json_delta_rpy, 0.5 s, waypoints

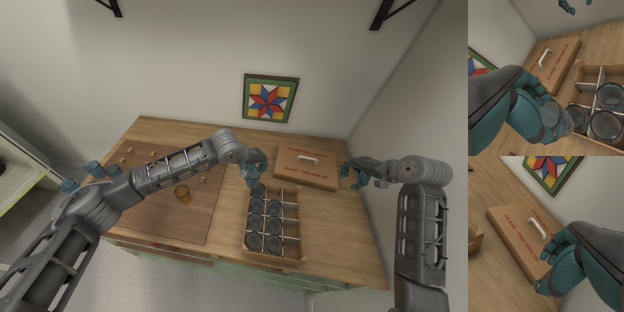R 665 -299 1035, 0 0 -100, 92 40 0, 34, tips 15 22 124, 23 71 125, 6 71 125, -10 41 67. L 610 36 1038, 0 0 -100, -75 66 0, 46, tips 15 -15 124, 23 -76 126, 6 -77 125, -10 -42 56. Base. Camera 235 19 1573, 62 16 -76, 24 -97 0

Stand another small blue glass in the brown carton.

{"right": {"position": {"x": 0.1, "y": 0.0, "z": 0.1}, "thumb": {"thumb_x": 0.0, "thumb_y": -0.2, "thumb_z": 0.0}, "index": {"index_x": 0.0, "index_y": 0.2, "index_z": 0.0}, "middle": {"middle_x": 0.0, "middle_y": 0.1, "middle_z": 0.0}, "ring": {"ring_x": 0.0, "ring_y": 0.0, "ring_z": 0.1}}, "left": {"position": {"x": 4.4, "y": -92.2, "z": -6.1}, "rotation": {"roll": 0.1, "pitch": -0.5, "yaw": 0.0}, "grip": 0.32, "thumb": {"thumb_x": 1.4, "thumb_y": -14.8, "thumb_z": -2.0}, "index": {"index_x": -0.9, "index_y": 6.6, "index_z": -0.9}, "middle": {"middle_x": 0.0, "middle_y": 8.4, "middle_z": -2.0}, "ring": {"ring_x": 0.0, "ring_y": 0.3, "ring_z": 0.5}}, "base": {"forward": -0.1, "left": 0.0, "turn_left": 0.0}}
